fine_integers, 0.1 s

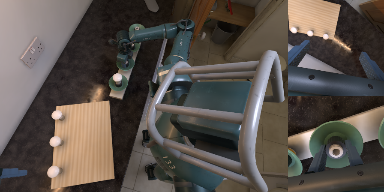R 214 -515 83, -1 -2 -100, -43 -90 2, 40. L 447 102 546, 0 0 -100, 0 100 0, 110. Base. Camera 227 49 903, -11 -38 -92, -99 12 7
21401,-51513,8300,30438,-6913,-9,4016,44720,10155,54561,-20,31402,-17,11000,0,0,0

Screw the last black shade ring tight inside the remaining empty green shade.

21323,-51432,8313,27842,-14020,90,3642,44691,10171,54579,-13,31403,-15,11000,-17,11,-2
